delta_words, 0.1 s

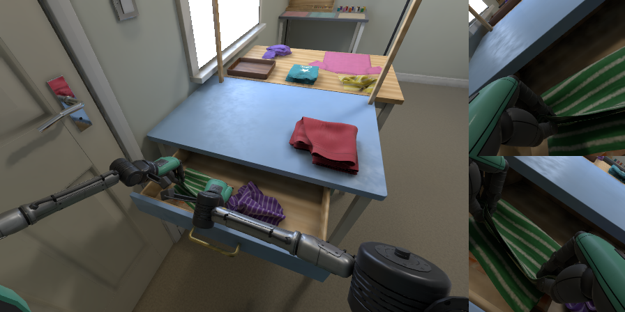R -95 567 381, -15 97 17, 25 -13 96, 0, tips 15 42 125, 20 52 126, 4 50 126, -13 47 122, -28 49 110. L -213 563 468, 11 98 13, -42 17 -89, 0, tips 16 -41 125, 21 -53 126, 4 -49 126, -12 -47 122, -28 -49 109. Base. Head 14 36. Camera 1277, -3 69 72, 100 4 0

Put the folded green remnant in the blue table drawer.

R right 0t502505496i500499498m500504498r500508500l499507500 L near 1 tipnear 1t500493496i499503498m500496499r500492500l499492501 B500500500
